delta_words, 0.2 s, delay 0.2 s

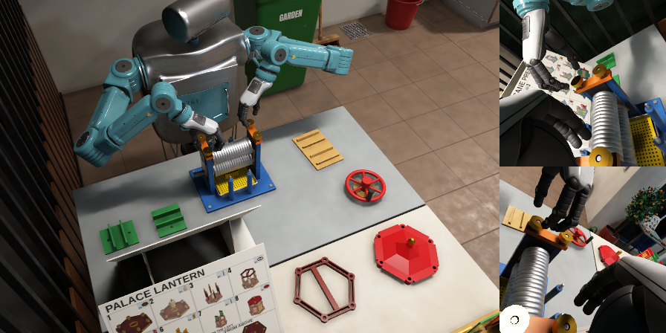R -134 988 922, 0 100 0, 99 0 -11, 38, tips 15 20 124, 21 73 125, 4 73 125. L -4 987 1047, 0 100 0, 60 0 80, 38, tips 15 -20 125, 21 -73 126, 3 -74 126. Base. Camera 1246, 0 76 65, 100 0 0

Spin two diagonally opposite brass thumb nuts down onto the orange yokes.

R down 6 close 1t500500500i500499500m500500500 L down 7 near 1 open 1t500501500i500500500m500500500 B500500500
